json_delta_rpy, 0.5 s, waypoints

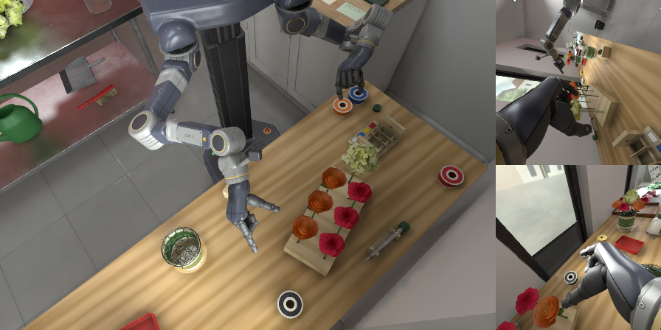R 732 -224 1149, 62 42 -66, 57 -82 2, 72, tips 15 -12 123, 16 105 124, 6 44 75, -10 40 66, -21 39 60. L 438 232 1109, 63 -16 -76, -6 97 -25, 48, tips 15 -4 125, 15 -90 126, 6 -44 74, -10 -41 66, -21 -39 60. Base. Camera 954 -324 1938, -45 15 -88, 42 90 -6

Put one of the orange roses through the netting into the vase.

{"right": {"position": {"x": -18.6, "y": 46.2, "z": -100.1}, "rotation": {"roll": 0.0, "pitch": 0.1, "yaw": 0.1}, "grip": 0.40, "thumb": {"thumb_x": 0.2, "thumb_y": 23.1, "thumb_z": -9.8}, "index": {"index_x": 0.4, "index_y": -25.4, "index_z": -14.1}, "middle": {"middle_x": -0.1, "middle_y": 0.0, "middle_z": 0.3}, "ring": {"ring_x": -0.2, "ring_y": 0.1, "ring_z": -0.3}, "little": {"little_x": 0.3, "little_y": 0.0, "little_z": -0.1}}, "left": {"position": {"x": -0.1, "y": -0.1, "z": 0.0}, "thumb": {"thumb_x": -0.1, "thumb_y": 0.0, "thumb_z": 0.0}, "index": {"index_x": 0.1, "index_y": -0.4, "index_z": 0.0}, "middle": {"middle_x": 0.0, "middle_y": 0.0, "middle_z": -0.1}, "little": {"little_x": -0.5, "little_y": -0.4, "little_z": -0.3}}}
